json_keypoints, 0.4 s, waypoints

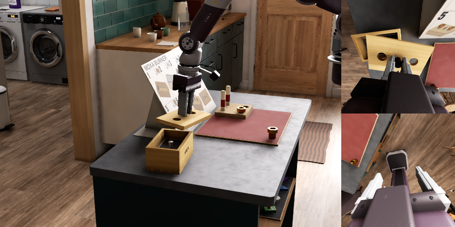R 344 -66 1139, 0 0 -100, 0 -100 0, 94. L 377 559 1010, 3 8 -100, 54 -84 -5, 21. Base. Camera -934 1178 1495, 87 -38 -32, -40 -92 -1
{"right": {"points": [344.0, -65.7, 1259.5, 343.8, -8.8, 1139.4, 343.8, -122.8, 1139.5]}, "left": {"points": [372.9, 549.4, 1129.6, 387.7, 542.2, 1009.0, 365.8, 576.4, 1011.2]}, "base": [0.0, 0.0, 0.000]}

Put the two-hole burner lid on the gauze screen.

{"right": {"points": [343.9, -66.1, 1259.4, 343.8, -9.2, 1139.4, 343.8, -123.2, 1139.4]}, "left": {"points": [347.8, 593.0, 1133.1, 357.4, 599.1, 1013.2, 342.2, 612.8, 1014.4]}}
